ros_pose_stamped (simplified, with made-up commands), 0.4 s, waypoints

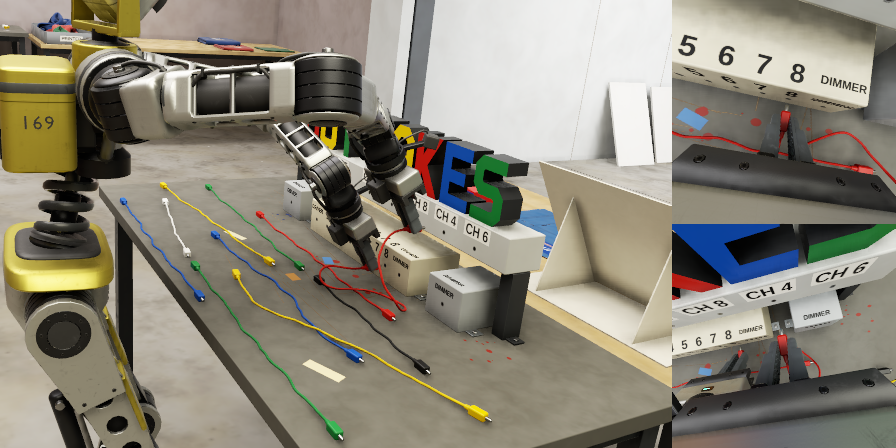R 542 -200 167, 50 5 -87, 9 -100 0, 12. L 529 -77 47, 50 5 -87, 9 -100 0, 12. Base. Camera -99 -1275 557, 40 87 -31, 92 -39 8
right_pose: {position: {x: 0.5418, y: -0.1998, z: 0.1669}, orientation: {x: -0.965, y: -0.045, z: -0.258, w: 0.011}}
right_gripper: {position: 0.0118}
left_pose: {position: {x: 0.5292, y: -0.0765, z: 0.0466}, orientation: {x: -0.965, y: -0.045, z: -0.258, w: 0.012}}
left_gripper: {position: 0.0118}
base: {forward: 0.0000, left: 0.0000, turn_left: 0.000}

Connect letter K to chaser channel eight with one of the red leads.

right_pose: {position: {x: 0.5417, y: -0.1999, z: 0.1670}, orientation: {x: -0.965, y: -0.045, z: -0.258, w: 0.011}}
right_gripper: {position: 0.0003}
left_pose: {position: {x: 0.5462, y: -0.0744, z: 0.0460}, orientation: {x: -0.965, y: -0.045, z: -0.259, w: 0.012}}
left_gripper: {position: 0.0000}
base: {forward: -0.0001, left: 0.0000, turn_left: 0.000}
